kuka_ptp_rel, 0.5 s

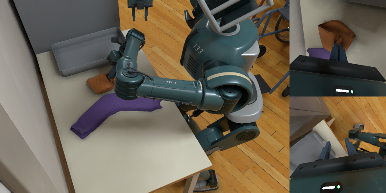R joints 112 81 -94 127 -77 101 -47, 330 -327 918, 1 0 -100, -100 -7 -1, 45. L joints 99 1 -102 100 -111 95 34, 448 -26 841, 50 24 -83, -75 -36 -56, 4. Torso joints 261. Base. Camera 306 810 1784, 0 -61 -79, -100 0 0

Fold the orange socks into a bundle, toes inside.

L: PTP_REL {A1 2.26, A2 0.62, A3 3.15, A4 4.59, A5 3.63, A6 3.00, A7 1.02}
L: GRIP(44.8)
